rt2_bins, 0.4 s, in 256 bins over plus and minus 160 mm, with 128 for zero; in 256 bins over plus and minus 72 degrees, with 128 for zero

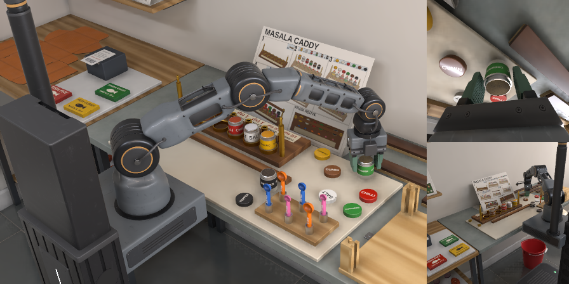R 575 -333 53, 1 0 -100, 74 -67 1, 55. Base. Camera -668 -1101 1096, 56 62 -55, 70 -71 -9

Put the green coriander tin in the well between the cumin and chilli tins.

0 128 128 128 128 128 128 215 128 128 128
